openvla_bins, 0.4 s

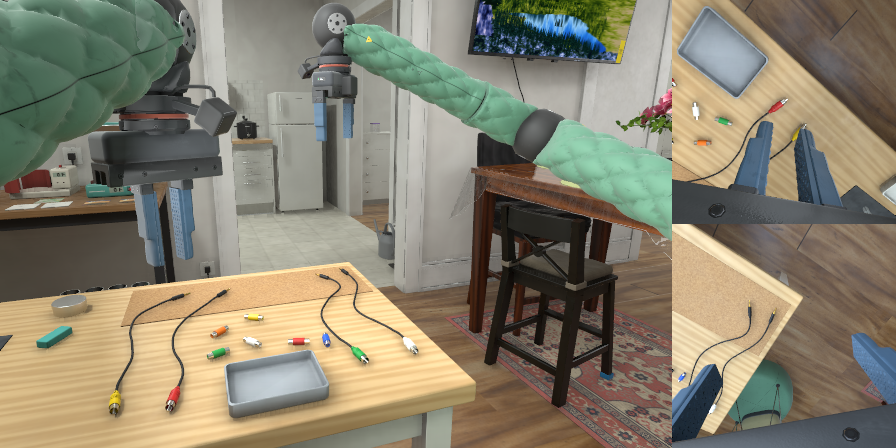R -1 -190 912, 1 97 24, 46 -22 86, 110. L -172 27 446, 2 97 23, -70 18 -69, 20. Camera 1186, -1 -97 -25

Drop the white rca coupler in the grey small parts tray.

128 128 128 128 128 128 255 133 135 142 127 184 141 47
